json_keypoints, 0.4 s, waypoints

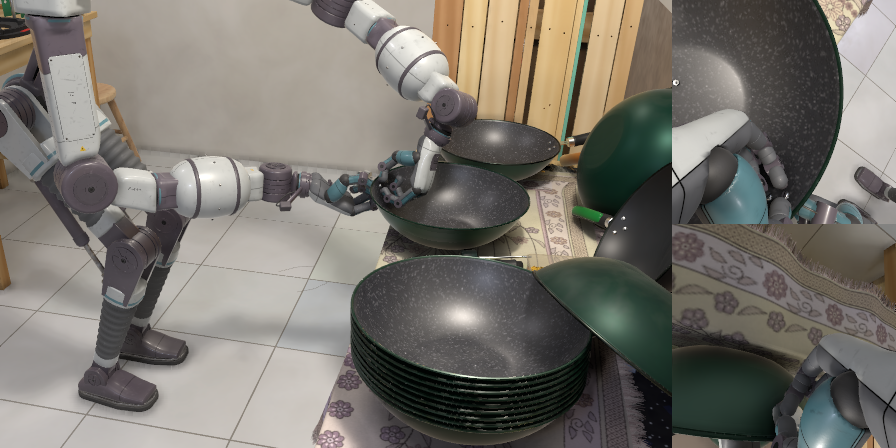R 669 81 638, 87 0 50, 46 40 -79, 0, tips 25 46 133, 28 68 135, 9 55 81. L 677 78 636, -86 13 -49, -40 42 82, 3, tips 22 -41 133, 29 -73 136, 8 -56 100. Base. Camera 923 -1478 1347, -20 87 -46, 97 23 2
{"right": {"points": [565.4, 81.3, 577.7, 664.8, 76.9, 645.6, 673.9, 85.0, 629.7], "thumb": [25.2, 46.3, 133.4], "index": [27.7, 68.2, 135.1], "middle": [8.9, 54.7, 81.3]}, "left": {"points": [781.1, 62.4, 694.4, 673.0, 83.0, 645.3, 681.9, 73.5, 626.8], "thumb": [22.0, -41.4, 133.4], "index": [28.6, -72.8, 135.5], "middle": [7.7, -56.1, 99.8]}, "base": [0.0, 0.0, 0.000]}

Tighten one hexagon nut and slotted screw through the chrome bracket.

{"right": {"points": [565.8, 81.0, 578.2, 665.2, 76.9, 646.1, 674.3, 84.9, 630.3], "thumb": [24.3, 49.3, 132.4], "index": [28.3, 64.8, 133.4], "middle": [8.8, 54.7, 82.0]}, "left": {"points": [780.8, 62.2, 694.4, 673.2, 82.3, 644.2, 681.1, 74.0, 627.9], "thumb": [24.4, -50.1, 131.8], "index": [28.5, -64.5, 133.3], "middle": [7.7, -56.1, 99.9]}, "base": [-0.1, 0.0, 0.000]}
